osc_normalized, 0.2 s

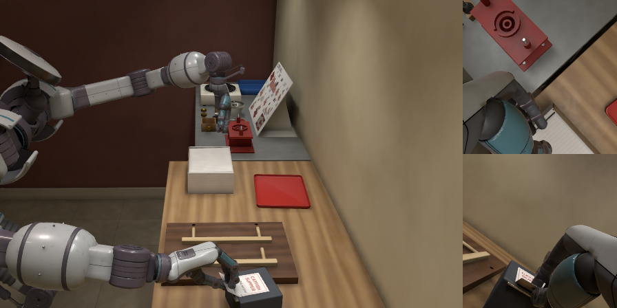R 803 -706 97, 60 15 -79, 76 19 62, 0, tips 21 49 152, 29 65 154, 6 66 154. L 828 174 175, -10 -72 -68, -15 -67 73, 20, tips 22 -38 153, 30 -78 155, 6 -79 155. Base. Camera 739 -1707 866, 6 92 -40, 100 -6 3

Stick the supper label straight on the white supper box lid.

[0.023, 0.009, 0.065, 0.000, 0.000, 0.000, 0.99, 0.000, 0.000, 0.000, -0.002, -0.009, -0.001, 0.000, 0.000, 0.000, 0.000, 0.000, 0.000, 0.000, 0.000, 0.000, 0.66, 0.000, 0.000, 0.000, 0.000, 0.000, 0.000, 0.000, 0.000, 0.000, 0.000, 0.000, 0.000]
